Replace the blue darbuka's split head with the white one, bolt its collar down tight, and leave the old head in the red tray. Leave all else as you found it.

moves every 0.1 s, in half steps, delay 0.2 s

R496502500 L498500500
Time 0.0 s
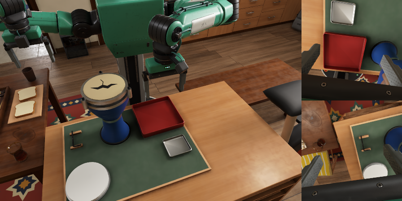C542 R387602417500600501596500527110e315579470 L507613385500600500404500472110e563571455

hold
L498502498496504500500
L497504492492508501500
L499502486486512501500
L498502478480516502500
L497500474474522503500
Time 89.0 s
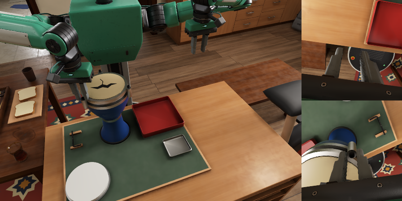C542 R435617383500600501401500511018e342557409 L543607440501600500405501470032e594576508

R496500501500614500500
R496500499500610500500e544456512
R498502500502596500500
R498502502500576500500
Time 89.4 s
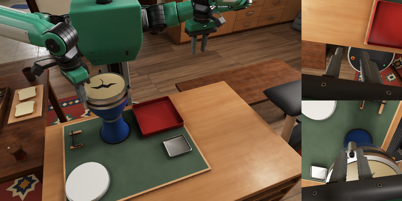C542 R435617383500600500441500581018e343550412 L543607440501600500405501470032e594576508

R496502501500544500500
hold
hold
R496500503
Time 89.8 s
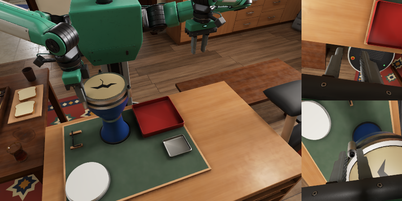C542 R435617383500600500483500599018e345544415 L543607440500600500405500470032e594576508

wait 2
R496502503
R496502503500496500482
R496502503500472500500
R496500503500442500500
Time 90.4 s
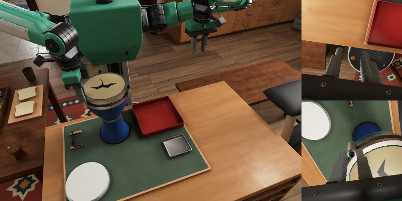C542 R435617383500600500483500599018e345544415 L543607440500600500405501470032e594576508

R496500503500414500500
R496502503500396500500e523522477
R496502503500388500500
R496502503498386500500
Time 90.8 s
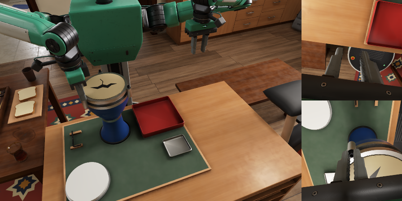C542 R435617383500600500447500585008e344548413 L543607440500600500405501470032e594576508

R496502503500386498500
R496502503500388498500e523522478
R496502503500388500500
R496502503500386500500
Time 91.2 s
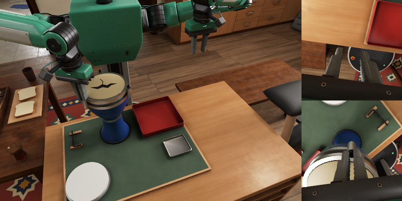C542 R435617383500600500402500519008e342555409 L543607440500600500405500470032e594576508

R496502503500386500500
R496502503500386498500e525518480
R496502503500386498500
R496502503500386500500
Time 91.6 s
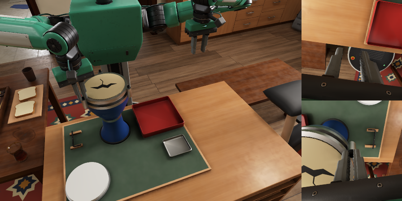C542 R435617383499600500414500449008e341561406 L543607440500600500405501470032e594576508

R496502503500386500500e530516482
R498502502500388500500
R496502503500388500500
R496502503500386498500e530514484
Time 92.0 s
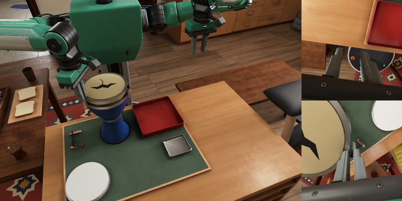C542 R435617383500600500490500401008e341567404 L543607440500600500405501470032e594576508

R496502503500386498500
R496502503500386500500
R496502503500386500500
R498502502500386500500e532512483
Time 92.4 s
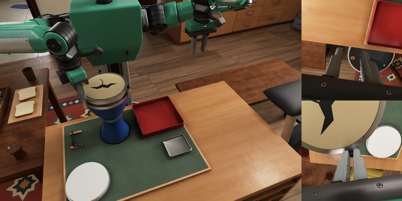C542 R435617383500600500566500425008e340571403 L543607440500600500405501470032e594576508

R496502503500386500500
R496502503500386500500
R496502503500386500500e532512485
R496502503500390498500
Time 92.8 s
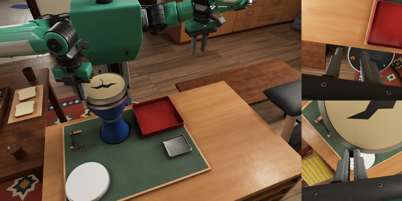C542 R435617383500600500600500499008e341576401 L543607440501600500404501470032e594576508

R496502503500404498500
R496502503500430500510
R496502503500486500500
R496502501500544500500e529480494
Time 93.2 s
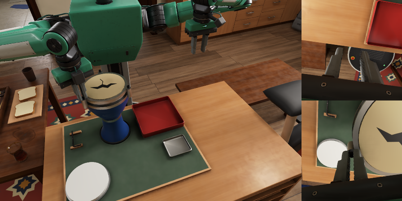C542 R435617383500600500572500570008e341580400 L543607440500600500405501470032e594576508

R498502500500584500500
R498500500500604500500
R496502503500612500500e528472498
R496500501500614500500
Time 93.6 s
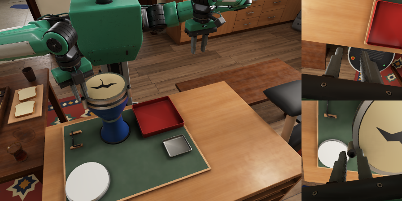C542 R435617383500600500579500562018e341579400 L543607440501600500404501470032e594576508

R496502501502614500500
R498502500502614500500e528470498
R498502502500614500500
R498500502500612500500
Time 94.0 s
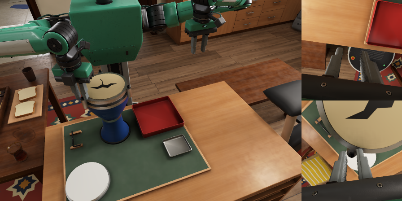C542 R435617383500600500597500475018e341575401 L543607440500600500405501470032e594576508

R496502503500612500500
R496500501500614500500e528468500
R496502501500614500500
R498500500500614500500
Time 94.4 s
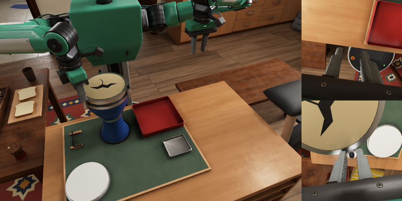C542 R435617383500600500556500417018e341571403 L543607440501600500405501470032e594576508

R498502502500614500500e531468502
R496500503500614500500
R496500503500612500500e531462506
R496502501500612500500
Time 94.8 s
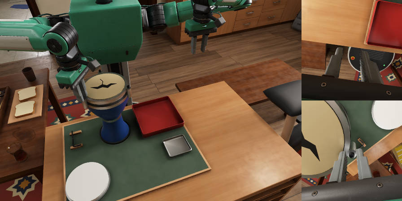C542 R435617383500600500476500403018e341565405 L543607440501600500405501470032e594576508

R498502500500614500500
R498502500500614500500e535462505
R496500503500614500500
R496500503500614500500
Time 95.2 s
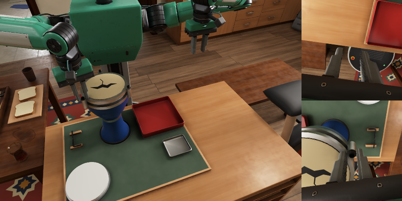C542 R435617383500600500408500461018e341560407 L543607440501600500405501470032e594576508

R496502503500614500500
R496502501500612500500e540458510
R496500501500612500500
R498500500500610500500
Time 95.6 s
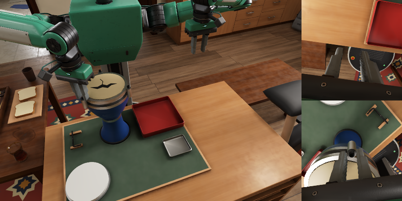C542 R435617384500600500409500542018e342554410 L543607440501600500405501470032e594576508

R498502500500598500500
R496502501500578500500
R496500503500544500500
R496502503500516500500
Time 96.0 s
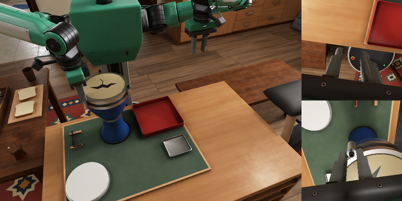C542 R435617383500600500465500594018e345547414 L543607440500600500405501470032e594576508

hold
R496502501
hold
hold
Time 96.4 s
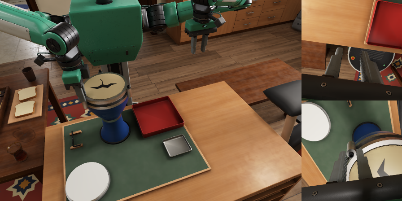C542 R435617383500600500485500599018e345545415 L543607440501600500405501470032e594576508

R496500499502494498482
R496502499502470498500e525500490
R494502501500442500500
R494502501498414500500
R496502501498396500500
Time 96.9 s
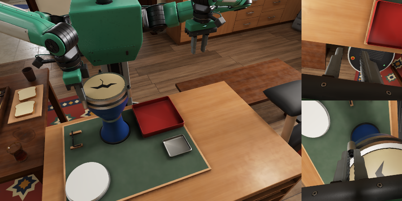C542 R435617383500600501476499597008e345546414 L543607440500600500405501470032e594576508

R496502501500388498500
R496502501500386498500e521524475
R496502499498386500500
R496502499498386500500
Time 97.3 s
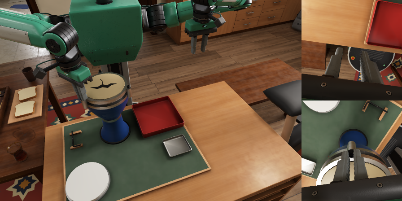C542 R435617383500600501413500549008e343552411 L543607440501600500405501470032e594576508

R496502499498386500500
R496502499500386498500e526518482
R496502499500388498500
R496502501498388498500
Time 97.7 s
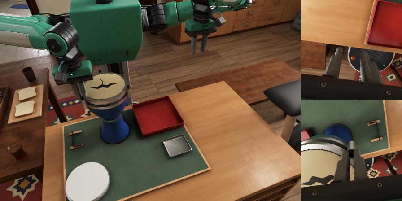C542 R435617383499600501402499479008e341559407 L543607440500600500405500470032e594576508

R496502499498386500500
R496502499498386500500e530514482
R496502501500386500500
R496502501500386498500
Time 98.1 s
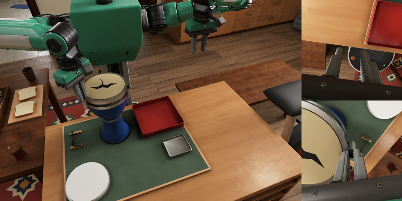C542 R435617383499600500459500409008e341565405 L543607440500600500405500470032e594576508

R496502501500386498500e528514484
R496502501498388500500
R496502501498388500500
R496502501498386500500
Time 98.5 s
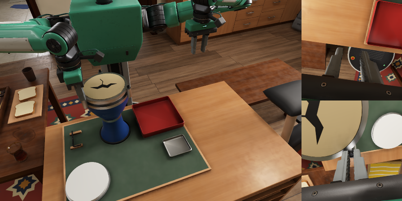C542 R435617383500600500530500405008e340570403 L543607440500600500405501470032e594576508

R496502501500386500500e530512484
R496502501500386500500
R496502501500386500500
R496502501500386500500e530510486
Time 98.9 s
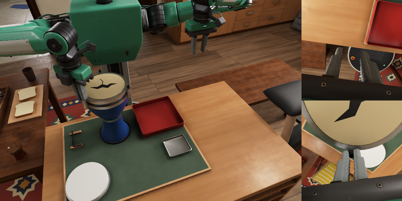C542 R435617383500600500595500467008e340574402 L543607440500600500405501470032e594576508

R496502501498386500500
R496502501498390500500
R494502501500404500500
R494502501500428500510e529498490
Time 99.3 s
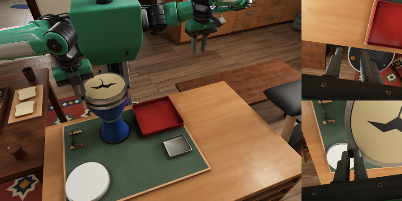C542 R435617383500600500588500548008e341578400 L543607440500600500405500470032e594576508

R496502501500484500509
R496502501500542500500
R498502502500584500500
R498500502500604500500
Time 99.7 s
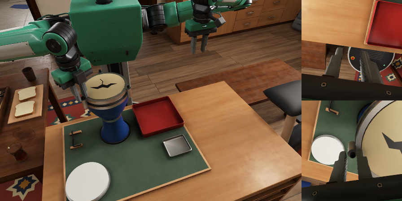C542 R434617383500600500568500573017e341580400 L543607440501600500404501470032e594576508

R496500503500612500500e526470498
R496500501500614500500
R496502501502614500500
R498502500502614500500
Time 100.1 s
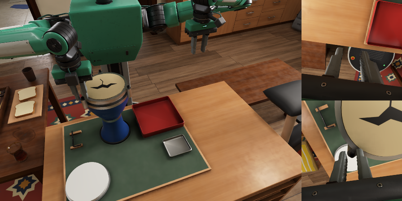C542 R434617383500600499600500507017e341577401 L543607440500600500405501470032e594576508

R498502500500614500500e528470498
R496500503500612500500
R496500503500612500500
R496500503500614500500e528468500
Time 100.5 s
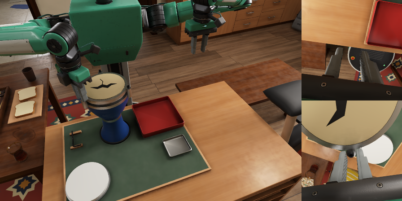C542 R435617383499600500579500438017e341573402 L543607440501600500405501470032e594576508

R498502500500614500500
R498500502500614500500
R496502503500614500500e531468502
R496500501500614500500
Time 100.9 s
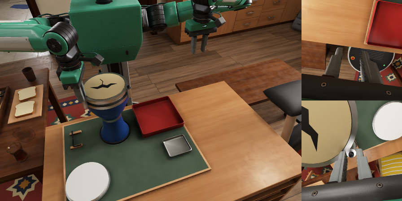C542 R435617383499600500498500400017e341568404 L543607440501600500405501470032e594576508

R496500501500614500500e531464504
R498500502500612500500
R498502502500612500500
R496502501500614500500e533464505
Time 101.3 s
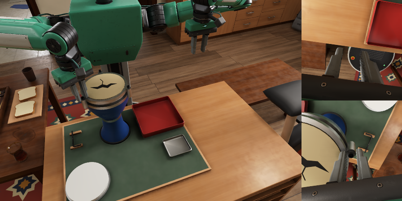C542 R434617383499600501424500435017e341563406 L543607440501600500405501470032e594576508

R496500501500614500500
R496500503500614500500
R498502502500614500500e538460509
R498502500500614500500
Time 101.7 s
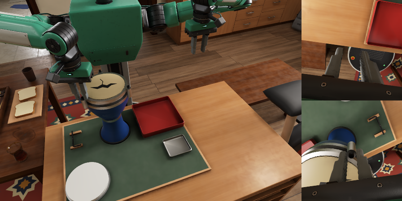C542 R434617383499600501400499501017e342557408 L543607440501600500405501470032e594576508

R496500501500612500500
R496500501500610500500e540458512
R496502503500596500500
R498502500500576500500
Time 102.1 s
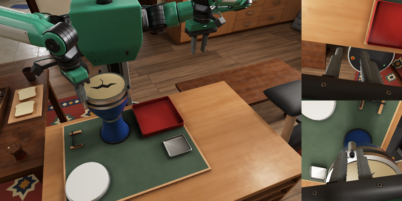C542 R435617383500600500433500575017e343550412 L543607440500600500405501470032e594576508

R498500500500544500500
R496500501500516500500
hold
hold
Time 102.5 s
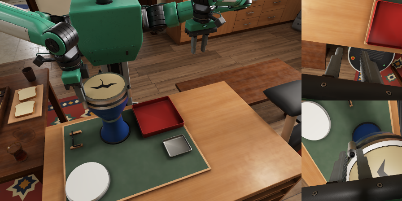C542 R435617383500600500484500599017e345545415 L543607440500600500405501470032e594576508

R496502503
R494504503500494500483
R494502503500470500500
R496502503500442498500
R496502503500414498500
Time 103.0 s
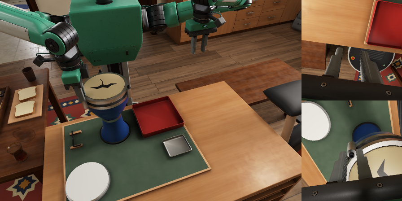C542 R435617383500600500482500598016e345545415 L543607440500600500405501470032e594576508

R496500503500396500500e523520477
R496500503500388500500
R496500503500386500500
R496500503500386500500
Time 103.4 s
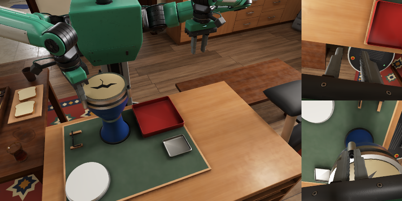C542 R434617383500600500432500573009e343551412 L543607440501600500405501470032e594576508

R496500503500386498500e525520478
R496500503500386498500
R496500503498386498500
R496500503498386500500e527518480
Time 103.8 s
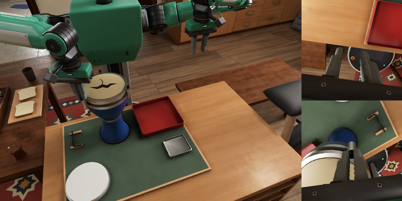C542 R434617383499600501400499509009e341557408 L543607440500600500405501470032e594576508

R496500503500388500500
R496500503500388500500
R496500503500386500500e528516482
R496500501500386500500
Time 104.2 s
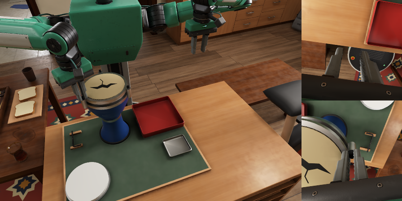C542 R435617383499600500433500425009e341563406 L543607440500600500405500470032e594576508

R494500501500386500500
R494500501500386500500e528514484
R496502501500386498500
R496500501498388500500
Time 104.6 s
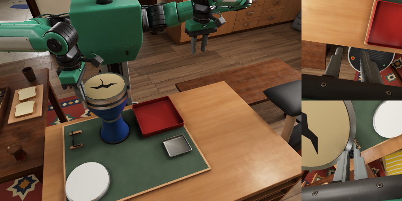C542 R435617384499600500510500401009e340569403 L543607440500600500405500470032e594576508

R496502499498388500500e530510484
R496502499498386500500
R496502499500386498500
R496502499500386500500e530512486
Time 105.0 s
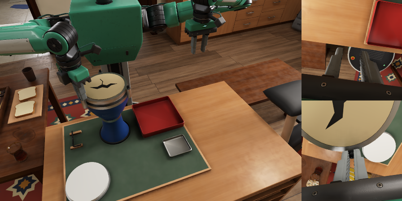C542 R434617384499600500574500432009e340573402 L543607440500600500405501470032e594576508

R496502499498386500500
R498502500498388500500
R498502498498390498500e532510485
R498502500500402498500
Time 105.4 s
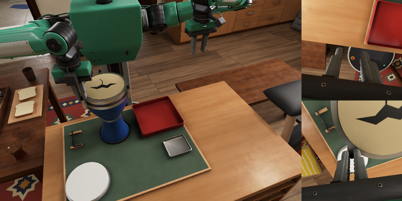C542 R434617384500600500598500520008e340578401 L543607440500600500405501470032e594576508

R498502500498428500510
R498502500498486500509
R498502500500542500500
R496500503502584500500e526474496
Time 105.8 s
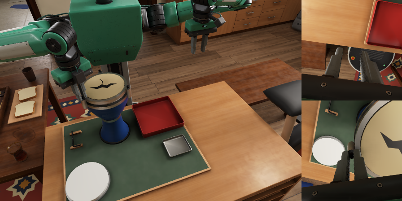C542 R434617383500600500563500577014e341581400 L543607440501600500404501470032e594576508

R496500503500604500500
R496500501500612500500
R496502503500614498500e528472498
R496502501500614498500
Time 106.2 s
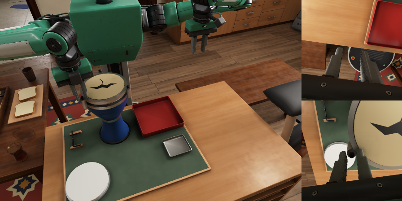C542 R434617383500600500589500546017e341578400 L543607440501600500404501470032e594576508

R496500501500614500500
R498500500502614500500e532470497
R498502502502614500500
R496502503500612500500
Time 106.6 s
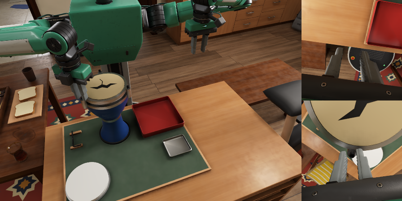C542 R434617383499600499590500456017e340575402 L543607440501600500405501470032e594576508

R496500503500612500500e528468500
R496500503500614500500
R498500500500614500500
R498502500500614500500
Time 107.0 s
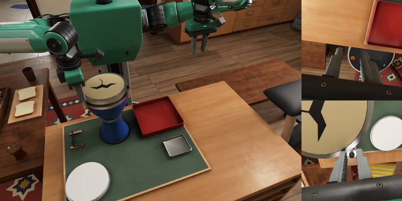C542 R434617383499600500529500404017e340570403 L543607440500600500405501470032e594576508

R496502501500614500500e531464504
R496502503500614500500
R498500502500612500500
R498500502500612498500
